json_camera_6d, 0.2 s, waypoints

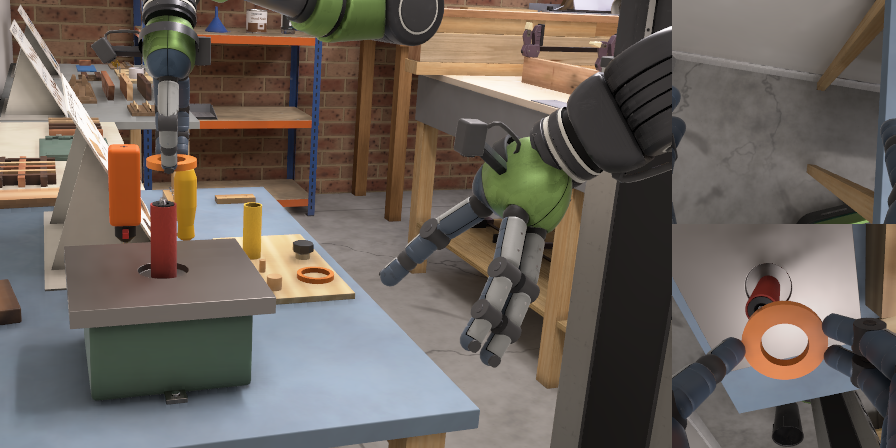R -192 -84 993, -4 96 29, -14 -29 95, 51, tips 0 -35 145, 12 33 146, -12 34 147. L 80 62 677, -60 80 -1, -38 -28 88, 126, tips 0 75 145, 12 -74 147, -12 -74 147. Base. Camera 466, 5 -96 -28
{"right": {"position": [-0.192, -0.084, 0.993], "rotation": [-0.989, -0.002, -0.145, -0.139, -0.289, 0.947], "gripper": 0.051, "thumb": [0.000, -0.035, 0.145], "index": [0.012, 0.033, 0.146], "middle": [-0.012, 0.034, 0.147]}, "left": {"position": [0.080, 0.062, 0.677], "rotation": [-0.699, -0.533, -0.477, -0.383, -0.284, 0.879], "gripper": 0.126, "thumb": [0.000, 0.075, 0.145], "index": [0.012, -0.074, 0.147], "middle": [-0.012, -0.074, 0.147]}, "base": [0.000, 0.000, 0.000]}

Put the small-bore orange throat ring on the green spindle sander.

{"right": {"position": [-0.200, -0.053, 0.982], "rotation": [-0.988, -0.010, -0.155, -0.146, -0.288, 0.946], "gripper": 0.037, "thumb": [0.000, -0.030, 0.145], "index": [0.012, 0.029, 0.146], "middle": [-0.012, 0.031, 0.146]}, "left": {"position": [0.080, 0.062, 0.677], "rotation": [-0.698, -0.534, -0.476, -0.383, -0.284, 0.879], "gripper": 0.126, "thumb": [0.000, 0.075, 0.145], "index": [0.012, -0.074, 0.147], "middle": [-0.012, -0.074, 0.147]}, "base": [0.000, 0.000, 0.000]}
